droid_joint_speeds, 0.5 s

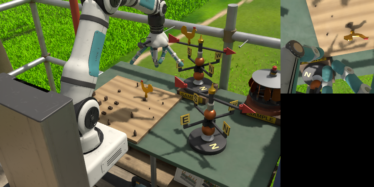R joints -6 27 89 0 63 -17, 640 63 264, 0 0 -100, 92 39 0, 20, tips 0 -23 145, 112 -36 130, 9 13 145, -9 13 145, -112 -36 130. Torso joints 652. Base. Camera -421 -590 901, 68 49 -54, 56 -83 -5

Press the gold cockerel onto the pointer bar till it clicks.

[-0.13, 0.21, -0.17, 0.01, -0.04, 0.60, 0.92, 0.000, 0.005, 0.000, 0.002, 0.000, 0.000, -0.001, -0.001, 0.000, 0.000, 0.000, 0.000, 0.001, 0.000, 0.000, 0.000, 0.000, 0.000, 0.000]
